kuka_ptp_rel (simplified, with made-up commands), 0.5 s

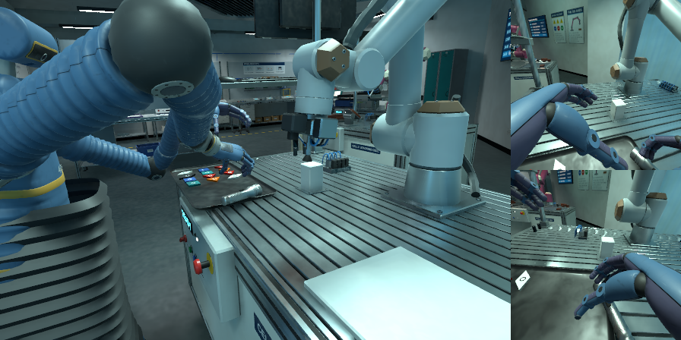R joints -52 130 56 136 -143 54 -40, 629 -90 107, 23 58 -78, 95 -32 4, 60, tips 15 4 144, 23 79 142, 6 80 142, -11 80 138. L joints 61 31 -31 127 45 -79 80, 686 31 240, 18 -73 -66, -98 -10 -16, 116, tips 15 27 139, 23 -111 142, 6 -111 142, -11 -111 137. Torso joints 236. Camera 307 -1007 367, 39 88 -26, 91 -42 -5

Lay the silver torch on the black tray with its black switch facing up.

R: PTP_REL {A1 0.77, A2 1.88, A3 2.34, A4 1.55, A5 8.46, A6 15.48, A7 13.06}
R: GRIP(75.6)
R: SET_thumb({thumb_x 0.0, thumb_y -3.5, thumb_z -1.3})
R: SET_index({index_x 0.0, index_y 3.5, index_z 0.0})
R: SET_middle({middle_x 0.0, middle_y 3.5, middle_z 0.0})
R: SET_ring({ring_x 0.0, ring_y 3.5, ring_z 0.0})
